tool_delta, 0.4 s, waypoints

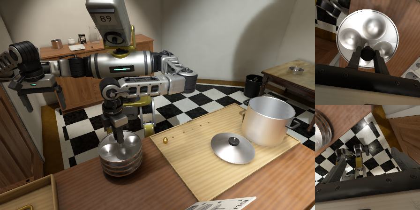R -424 380 575, 0 100 0, -99 0 -14, 110. L -157 484 518, 0 100 0, 59 0 -81, 30. Base. Camera 638, -1 55 84, 100 2 0

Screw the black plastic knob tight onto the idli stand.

R500499500 L501500501500500500516 B500500500
